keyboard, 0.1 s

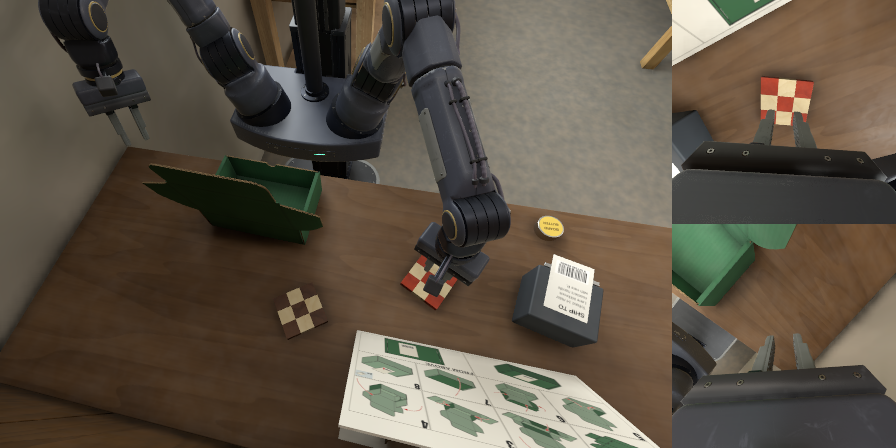R -446 521 484, -6 97 -25, -80 -20 -57, 26. L 179 633 214, 1 100 0, -77 0 64, 26. Base. Camera 1548, -3 89 45, 100 4 0

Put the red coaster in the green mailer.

L> a1 f3
